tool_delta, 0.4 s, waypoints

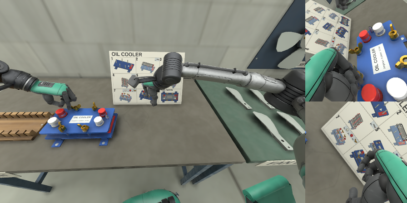R -3 312 343, 0 100 1, -42 -1 91, 21, tips 17 22 106, 17 72 107, 7 43 74, -10 40 66, -22 39 60. L -360 344 319, 16 99 -1, -94 15 -30, 0, tips 21 -44 80, 19 -42 122, 6 -43 74, -10 -40 66, -22 -39 60. Base. Head -15 36. Camera 1297, 2 68 73, 100 -3 0

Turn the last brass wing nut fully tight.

R499504502501500500501t500500500i500501500m500500500r500500500l500500500 L486501499502495479500t500499500i496489503m500500500r500500501l500500500 B500500500
